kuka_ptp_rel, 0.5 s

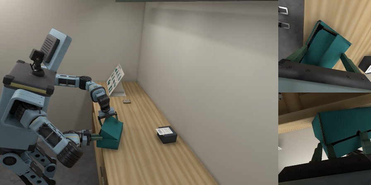R joints 82 50 -118 134 -40 -96 108, 434 -209 938, 99 -2 -12, 2 100 -2, 17. L joints 104 -1 -91 76 71 -84 -15, 523 -79 951, 25 -2 -97, 97 -6 25, 110. Torso joints 462. Base. Camera 261 -1230 1754, 35 84 -41, 94 -33 10

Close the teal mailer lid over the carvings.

R: PTP_REL {A1 1.14, A2 1.02, A3 -0.04, A4 -1.84, A5 -0.48, A6 5.06, A7 1.68}
R: GRIP(16.1)
L: PTP_REL {A1 0.38, A2 0.00, A3 0.41, A4 -0.08, A5 0.30, A6 -0.41, A7 -0.26}
